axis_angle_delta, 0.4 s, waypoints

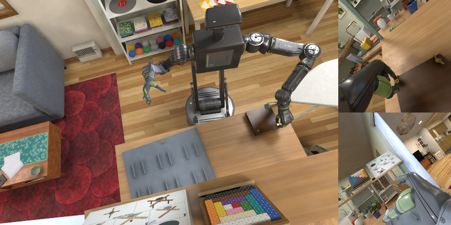R 315 -397 1211, 79 61 -8, 60 -73 32, 96, tips 15 -12 123, 21 106 124, 4 106 125, -13 107 122, -28 104 102. L 482 335 913, 0 0 -100, -97 -26 0, 4, tips 16 -34 123, 15 -62 125, 7 -43 74, -10 -41 66, -21 -39 59. Base. Camera 893 -239 2226, -41 -9 -91, 9 99 -14

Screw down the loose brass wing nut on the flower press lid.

right position: 0.1 0.0 0.0
left position: 0.0 -0.1 0.0; rotation: 0.00 -0.01 -1.00 34.9; gripper: 0.0; thumb: 0.1 -1.8 -0.6; index: 0.3 2.0 -0.8; middle: 0.0 0.0 -0.5; ring: 0.0 0.0 -0.5; little: 0.0 0.0 -0.3
base: 0.0 0.0 0.0
